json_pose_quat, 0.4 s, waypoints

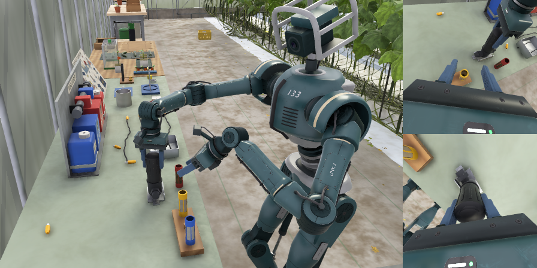R 565 -111 130, 0 -1 -100, 89 -46 0, 51. L 492 70 202, 58 -49 -65, -64 -77 1, 56. Base. Camera 754 1057 792, -28 -86 -42, -95 30 0
{"right": {"position": [0.565, -0.111, 0.130], "rotation": [0.001, 0.854, 0.521, -0.003], "gripper": 0.051}, "left": {"position": [0.492, 0.070, 0.202], "rotation": [0.146, 0.854, -0.308, 0.393], "gripper": 0.056}, "base": [0.000, 0.000, 0.000]}

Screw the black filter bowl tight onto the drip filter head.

{"right": {"position": [0.565, -0.112, 0.131], "rotation": [0.001, 0.824, 0.567, -0.008], "gripper": 0.062}}
